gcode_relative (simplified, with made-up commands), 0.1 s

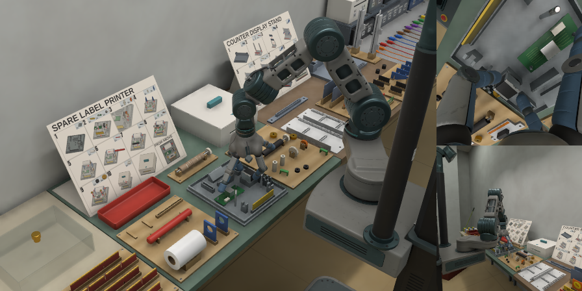R 425 76 54, -2 -12 -99, 100 -5 -1, 43, tips 0 -31 158, 123 0 139, 0 31 157, -124 0 138. Base. Camera -374 1217 1130, 51 -64 -58, -77 -64 2

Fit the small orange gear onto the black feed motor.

G91 G1 X-3.1 Y-23.3 Z8.7 A0.5 B0.2 C6.3 S43.5
